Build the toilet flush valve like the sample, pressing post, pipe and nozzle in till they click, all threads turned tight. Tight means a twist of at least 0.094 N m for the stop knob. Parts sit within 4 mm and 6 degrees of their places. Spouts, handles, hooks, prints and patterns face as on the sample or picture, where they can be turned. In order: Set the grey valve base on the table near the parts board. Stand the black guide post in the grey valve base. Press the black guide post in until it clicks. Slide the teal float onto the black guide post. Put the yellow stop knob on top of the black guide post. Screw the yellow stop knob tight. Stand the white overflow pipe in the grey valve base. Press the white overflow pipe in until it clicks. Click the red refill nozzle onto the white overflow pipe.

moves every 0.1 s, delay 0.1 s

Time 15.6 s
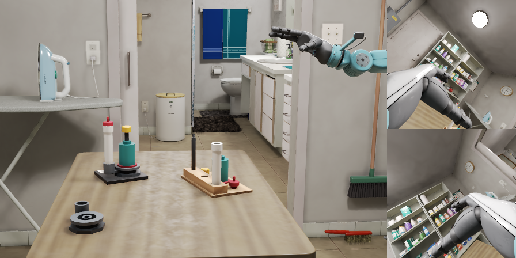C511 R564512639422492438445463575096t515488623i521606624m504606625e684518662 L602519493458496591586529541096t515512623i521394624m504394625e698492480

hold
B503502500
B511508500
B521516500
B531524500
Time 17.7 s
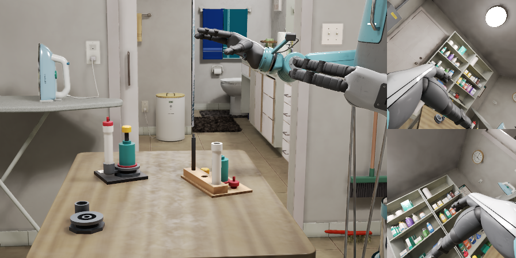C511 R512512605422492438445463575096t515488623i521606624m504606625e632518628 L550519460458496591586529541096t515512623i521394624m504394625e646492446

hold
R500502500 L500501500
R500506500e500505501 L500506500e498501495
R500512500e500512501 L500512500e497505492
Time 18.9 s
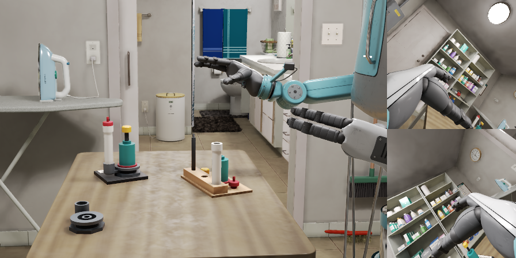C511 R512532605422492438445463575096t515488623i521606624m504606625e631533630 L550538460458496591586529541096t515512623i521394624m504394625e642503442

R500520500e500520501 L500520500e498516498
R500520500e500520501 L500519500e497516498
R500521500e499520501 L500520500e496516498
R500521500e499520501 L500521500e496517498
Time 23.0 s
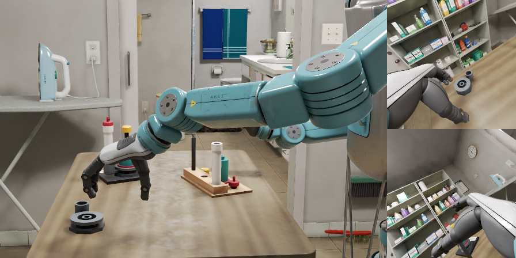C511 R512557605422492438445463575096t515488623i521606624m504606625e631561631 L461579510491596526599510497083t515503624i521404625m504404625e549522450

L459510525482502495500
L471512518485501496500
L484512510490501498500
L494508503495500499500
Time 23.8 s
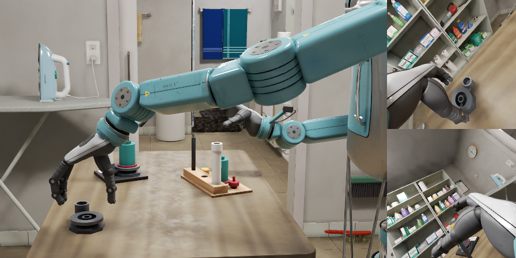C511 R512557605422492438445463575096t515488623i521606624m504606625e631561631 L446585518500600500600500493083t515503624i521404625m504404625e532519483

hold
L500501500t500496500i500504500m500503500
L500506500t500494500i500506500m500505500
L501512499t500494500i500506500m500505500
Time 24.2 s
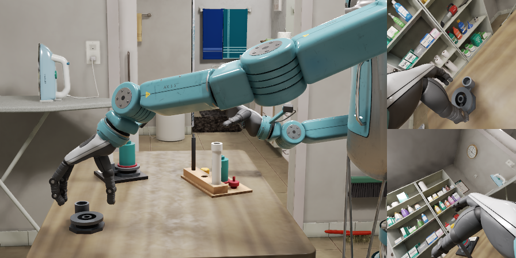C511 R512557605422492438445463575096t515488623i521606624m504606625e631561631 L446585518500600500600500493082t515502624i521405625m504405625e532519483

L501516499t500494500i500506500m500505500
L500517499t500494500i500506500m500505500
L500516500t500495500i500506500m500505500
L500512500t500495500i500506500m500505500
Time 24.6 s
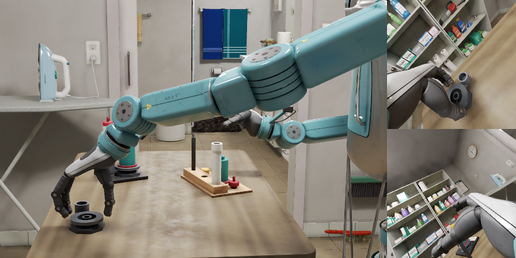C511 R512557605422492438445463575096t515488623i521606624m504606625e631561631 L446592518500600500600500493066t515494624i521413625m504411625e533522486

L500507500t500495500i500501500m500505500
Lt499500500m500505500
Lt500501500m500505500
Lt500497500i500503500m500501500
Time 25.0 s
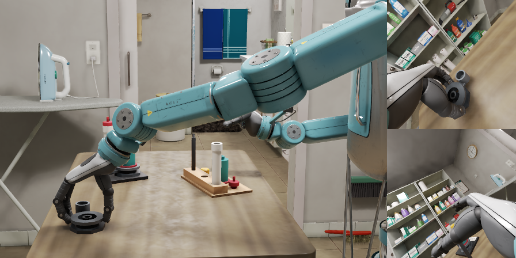C511 R512557605422492438445463575096t515488623i521606624m504606625e631561631 L446595518500600500600500493059t515491624i521416625m504418625e533523489

Lt501489500i500507500m500501500
L500498500t501483499i500510500m500503500
L500493500t501483498i500510499m500504499
L500487500t501483498i500511499m500506499
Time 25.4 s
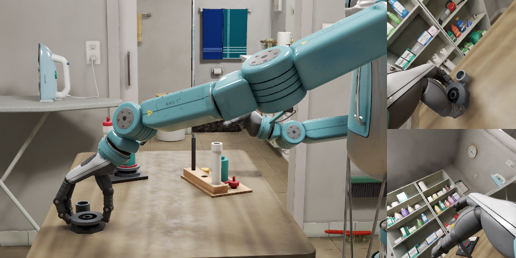C511 R512557605422492438445463575096t515488623i521606624m504606625e631561631 L446595518500600500600500493056t515489624i521418625m504418626e533523488

L500485500i499512499
L500486500
L500492500
hold
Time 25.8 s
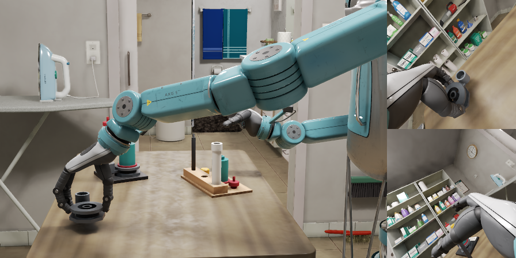C511 R512557605422492438445463575096t515488623i521606624m504606625e631561631 L446589518500600500600500493055t515489624i521418625m504418625e533521484

hold
L501499500e499496498
Rt500506501i500494501m500494500 L510499503500499500500
Rt500511501i500489501m500488500 L521500505500498500500
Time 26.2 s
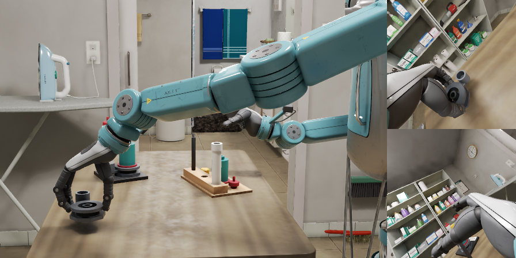C511 R512557605422492438445463575096t515488623i521605624m504606625e631561631 L447588518500600500600500493055t515489624i521418625m504418625e533520484

Rt500512501i500488501m500488500 L536502509500497500500
Rt500512500i500488500m500488500 L546500512501495500500
Rt500512500i500489500m500488500 L553500513501494500500
Rt500512500i500489500m500488500 L554500514501494500500e514509478
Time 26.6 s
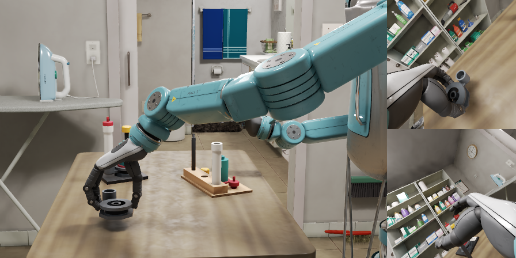C511 R512557605422492438445463575072t515503624i521589626m504591625e631561632 L463589522499600500600501499055t515489624i521418625m504418625e537523472

Rt500505500i500498500m500499500 L554501514501494499500e512508484
Rt501518498i500490499m500495499 L554501514500494499500e512510489
Rt500502500i500497500m500496500 L555501514500494499500e511512493
Rt500508499i500493499m500494499 L555501514500495499500e511513497
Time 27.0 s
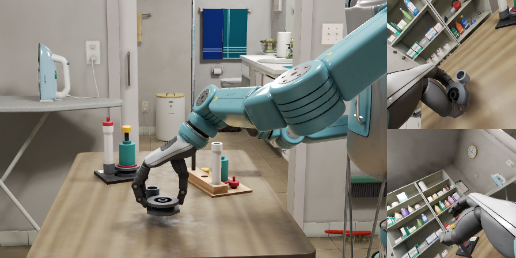C511 R512557605422492438445463575054t515514624i521582626m504584625e631561632 L483589527499600501600501507055t515489624i521418625m504418625e543527464

Rt499495500i500501500m500498500 L554502514500495499500e510515501
L550504513500494500500e510516505
L537508510501495500500e508515506
L523512506501497499500e507512506
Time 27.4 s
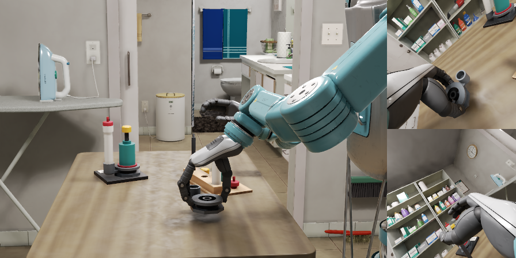C511 R512557605422492438445463575047t515516624i521578625m504579625e631561632 L506590533499600502599501515055t515489624i521418625m504418625e548534464

Ri500501500 L511513503500498499500e504508504
L503510501t500484498
hold
L500502500
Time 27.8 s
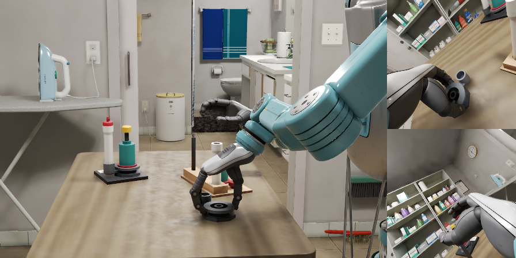C511 R512557605422492438445463575050t515514624i521579625m504579625e631561631 L512595534499600502598501519056t515489624i521418625m504418625e550537466

hold
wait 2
R499499498500499500500
R496497494500496499500
R492495489500492497500
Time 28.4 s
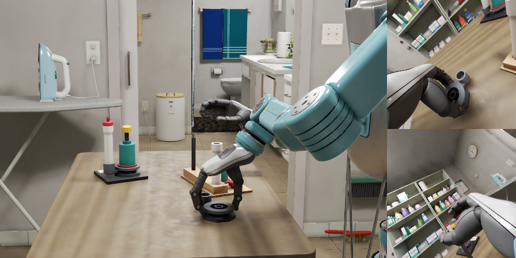C511 R512557604423492437444463574050t515514624i521579625m504579625e631561632 L512595534499600502598501519056t515489624i521418625m504418625e550537466

R490493484501489495500
R489491479502486494500e484499513
R488490475503484491500e480498516
R488491475505483489500e477497521
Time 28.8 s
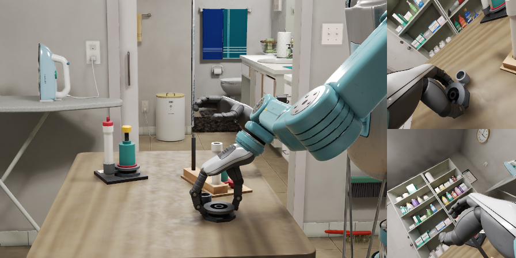C511 R508554596435499424429467562050t515514624i521579625m504579625e625561636 L512595534499600502598501519056t515489624i521418625m504418625e550537466

R491493476507483487500e474495524
R493495481510485484500e473492526
R494498487512489482500e472489527
R496500494513493482500e471486527
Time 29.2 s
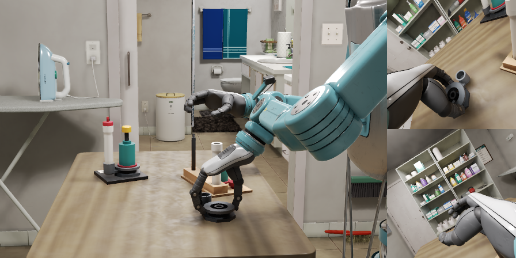C511 R505552586456521413411479540050t515514624i521579625m504579625e615559646 L512595534499600502598501519056t515489624i521418625m504418625e550537466

R497502503514498482500e472484527
R498502511515502482500e474482526
R498500519516506483500e476480524
R499498526515510486500e478479523
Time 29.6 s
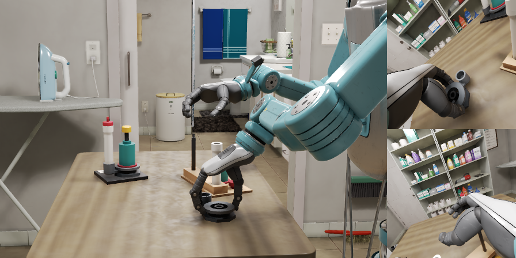C511 R504554588466545418407494536050t515514624i521579625m504579625e603552657 L512595534499600502598501519056t515489624i521418625m504418625e550537466

R500497529514512489500e482480521
R500495530512513491500e485481517 L500500500
R500493529510513493500e488483514
R501493525508512495500e491486511
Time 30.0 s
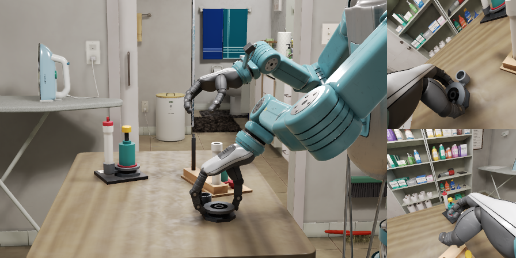C511 R504553602462568437415502553050t515514624i521579625m504579625e595544666 L512595534499600502598501519056t515489624i521418625m504418625e550537466

R501494520506510497500e493489508
R501496513504506498500e496493506
R501498507503503499500e498497503
R500499502501501500500
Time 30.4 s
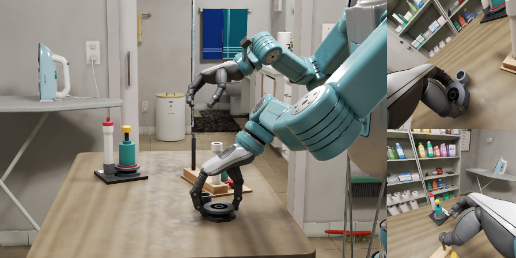C511 R504551610458574448422501563050t515514624i521579625m504579625e592539670 L512595534499600502598501519056t515489624i521418625m504418625e550537466

hold
hold
hold
R500510500501499500500t500505500i500495500m500496500 Lt501491500i500506500m500503500
R499520500501497499500t500510500i500490500m500490500 L499499500t500499500i500501500m500501500
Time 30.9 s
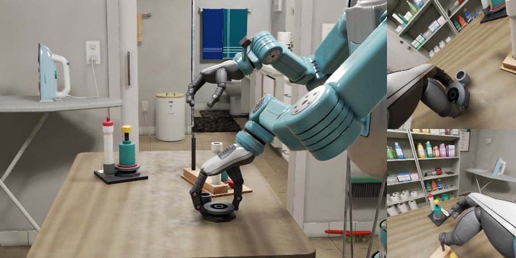C511 R504551610458574448423500563050t515515624i521579625m504579625e592539670 L512595534499600502598501519056t515489624i521418625m504418625e550537466

R498532499501495499500t501505500i500497500m500499500 Lt500501500i500499500m500499500
R498539498502495499500t502517497i500490498m500496499 Lt500501500i500498500m500498500
R497533496501496499500t500501500i500497500m500497500 L500499500t500501500i500498500m500497500
R496522495501497499500t500501501i500497501e500504497 L500498500t500502500i500497500m500497500
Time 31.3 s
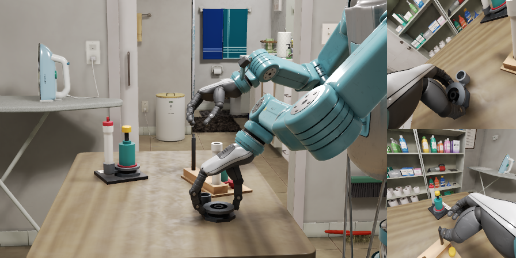C511 R504563610462576447419500559034t516524623i521572625m504574625e596541669 L512595534499600502598501519059t515491624i521416626m504417626e550537466

R498512496m500497501 L500490499t500507500i500493500m500493500
R499504499500499500500t501512497i500492498m500497499 L500480498501501500500t500511500i500489500m500489500
R500500500t499500500i500500499m500499500 L498467491508504500500
Ri500502500 L495459482516508499500
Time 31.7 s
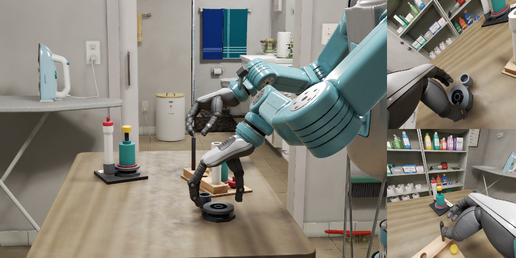C511 R503569608464577447417500556021t516531623i521565624m504569625e596542668 L512588534499600505598500517078t514499625i521407626m504407626e549536465

Rt499494502 L493456474521511499500e521462440
L492456470523512499500t501500500
L491456468523512499500
L490457468523512499500
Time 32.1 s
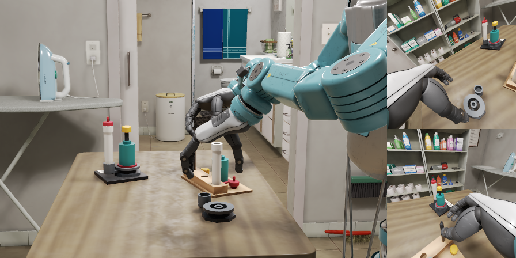C511 R503569608464577447417500556029t515525625i521569625m504569625e596542668 L509569524504594534600496501083t515503624i521404626m504404626e557521442

L491463472521511499500
L492470476519509499500
L493476479517508499500
L494487484516507500500
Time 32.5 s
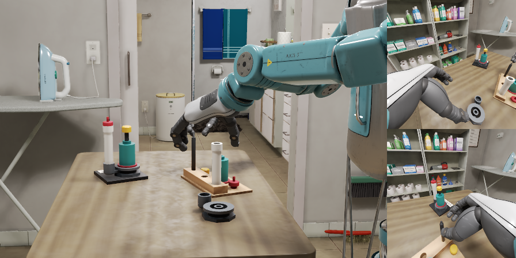C511 R503569608464577447417500556029t515525625i521569625m504569625e596542668 L506554513512580559599497484083t515502624i521404626m504404626e571506427

L496498490513506500500
L498502495507503500500
hold
hold
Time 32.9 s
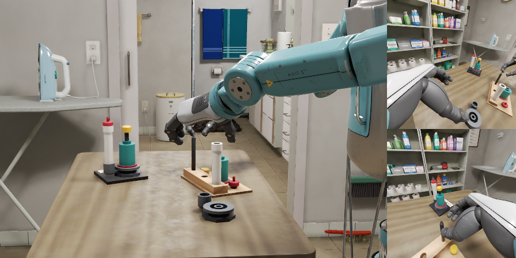C511 R503569608464577447417500556029t515525625i521569625m504569625e596542668 L504552509516571569597500478083t515502624i521404626m504404626e575503425

hold
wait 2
L501501501
hold
hold
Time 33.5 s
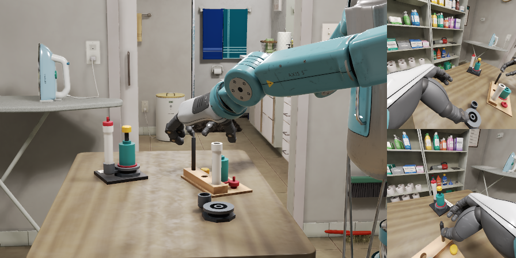C511 R503569608464577447417500556029t515525625i521569625m504569625e596542668 L505552510516571569597500477083t515502624i521404626m504404626e575503425

R500501499t500503499
R497506496t500507499i500496500m500496500
R495511492t500506500
R494513491i500496500m500495500
R494512492t500503500i500496500m500495500
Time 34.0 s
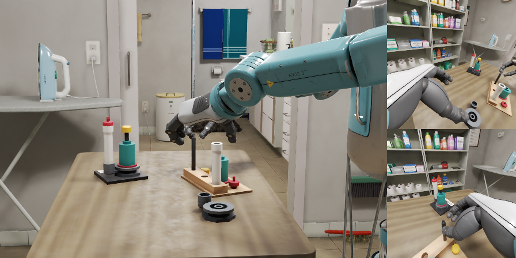C511 R502572607464577447417500556021t515530624i521566625m504566625e595544666 L505552510516571569597500477083t515502624i521404626m504404626e575503425

R496507495t500504500i500496500m500495500
Rt500504500i500495500m500495500
Rt500504500i500495500m500495500
Rt500504500i500495500m500495500
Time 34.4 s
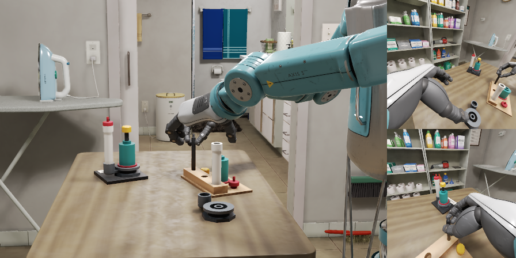C511 R500575604464577447417500556012t515534624i521561625m504560625e594546663 L505552510516571569597500477083t515502624i521404626m504404626e575503425

Rt500504500i500495500m500495500
Rt500499500m499500500
Rt501508497i500496498m500498498
Rt502517494i499492496m500496497
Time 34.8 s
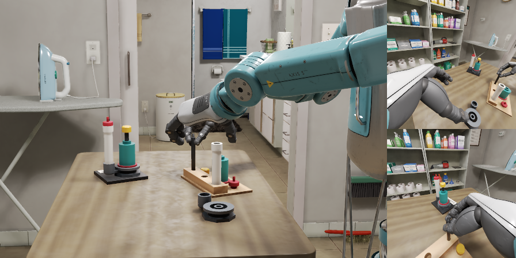C511 R500575604464577447417500556006t515535625i521557626m504557626e594546663 L505552510516571569597500477083t515502624i521404626m504404626e575503425

R500492500t502519493i499491496m501495498
R500484500t501514495i499492497m500496499
R500480500
R500482500m500495498
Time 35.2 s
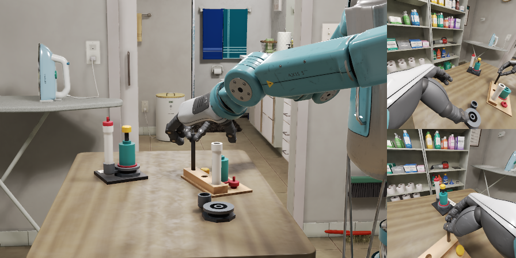C511 R500572604464577447417500556003t515538624i521557625m504557625e593545664 L505552510516571569597500477083t515502624i521404626m504404626e575503425

R500489500
R500496500
hold
hold
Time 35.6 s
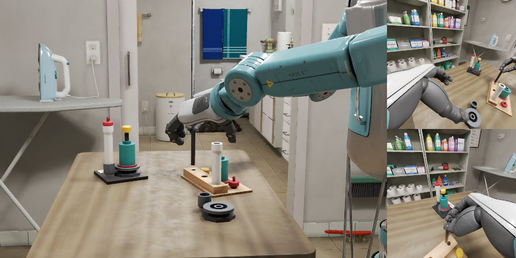C511 R500567604464577447417500556003t515538624i521557625m504556625e592544664 L505552510516571569597500477083t515502624i521404626m504404626e575503425

R500499490
R500498477500501501500e490510485
R500496463499501502500
R501495452498500502500
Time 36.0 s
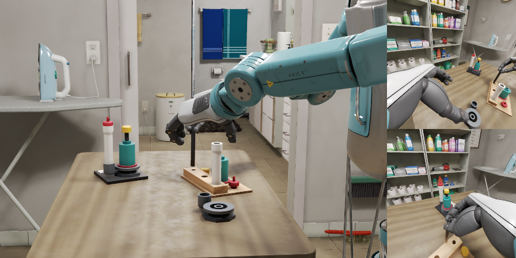C511 R500566598463576447418499557003t515538624i521557625m504556625e590546661 L505552510516571569597500477083t515502624i521404626m504404626e575503425

R504494446498500502500
R506494445499500502500e485517457
R509495445499500502500e488513458
R512495446498500502500e492512457
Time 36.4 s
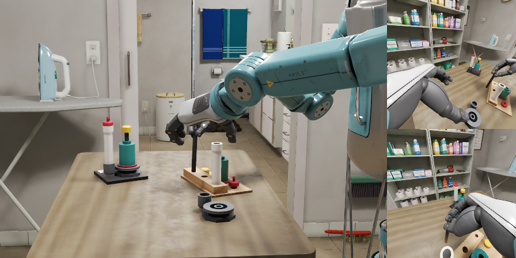C511 R501564578461574445418499557003t515538624i521557625m504556625e583554644 L505552510516571569597500477083t515502624i521404626m504404626e575503425

R516494446498500502500e496511457
R519495448498500502500e499509457
R523496449498500502500e503507459
R525499453498500502500e506506463
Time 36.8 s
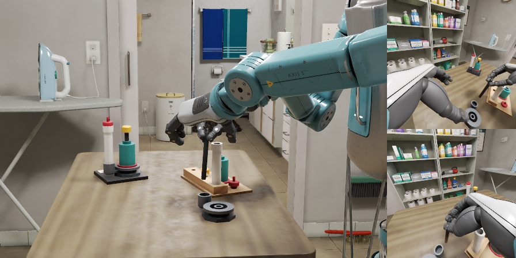C511 R509561552458571443418497557003t515538624i521557625m504556625e581559625 L505552510516571569597500477083t515502624i521404626m504404626e575503425

R520511465499500502500
R513523478499499502500
R506522489
R502515497
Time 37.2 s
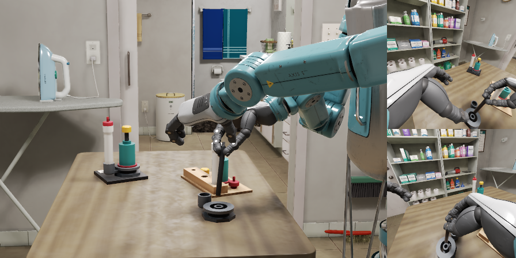C511 R516567538457569442418496557003t515538624i521557625m504556625e585561614 L505552510516571569597500477083t515502624i521404626m504404626e575503425

R500508500
hold
hold
hold
R500500499500500501500t501512496
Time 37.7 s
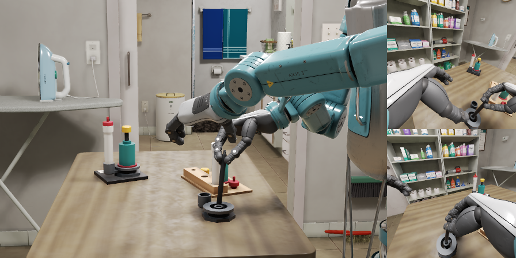C511 R516570538457569442418496557003t515538624i521557625m504556625e587562615 L505552510516571569597500477083t515502624i521404626m504404626e575503425

R499501498500501502500
R499503498
R500503499
R501502500
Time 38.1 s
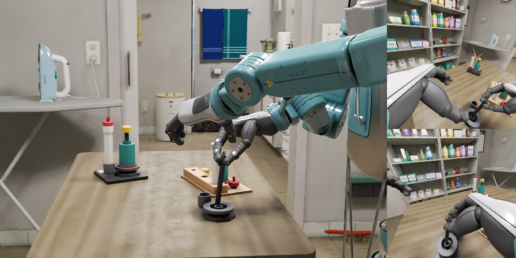C511 R516570537455568442418495557003t515538624i521556625m504556625e587562614 L505552510516571569597500477083t515502624i521404626m504404626e575503425

R501502501
R501501502
R502501503501500500500
R501500501503500499500
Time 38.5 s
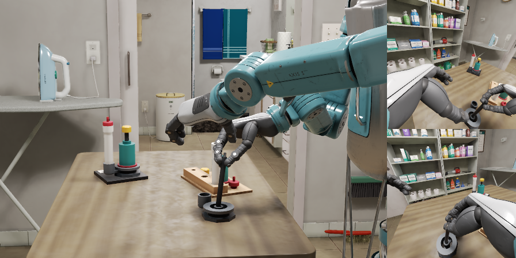C511 R516571538455568442418495557003t515538624i521556625m504556625e588562615 L505552510516571569597500477083t515502624i521404626m504404626e575503425

R498500498504500497500
R495500493507500495500e487495487
R494500491509500494500e482492482
R494501490509500493500e479490483
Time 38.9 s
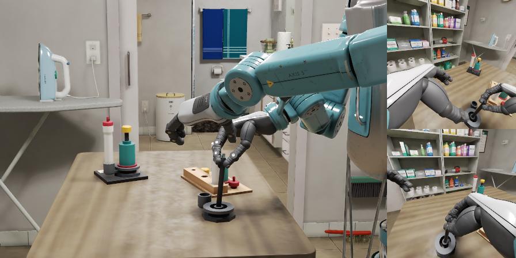C511 R515571537459575448418494557003t515538624i521556625m504556625e585561612 L505552510516571569597500477083t515502624i521404626m504404626e575503425

R494502491508500494500e478490487
R496501495505500497500e485493493
hold
hold
